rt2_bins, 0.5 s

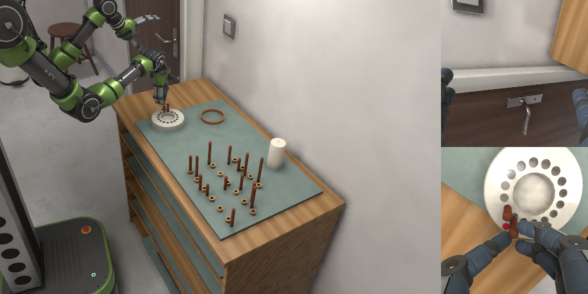R 565 125 954, -1 -5 -100, -62 -79 4, 4, tips 0 -12 145, 12 11 147, -12 7 146. L 576 328 1161, 91 19 -38, -37 -8 -93, 126, tips 0 75 145, 12 -74 147, -12 -74 147. Base. Camera 229 -1209 1825, 33 70 -63, 92 -37 6

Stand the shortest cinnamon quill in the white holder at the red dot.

0 128 126 125 133 128 128 253 128 128 128 128 128 128 128 128 128 128 128 128 128 128 128 0 128 128 128 128 128 128 128 128 128 128 128 128
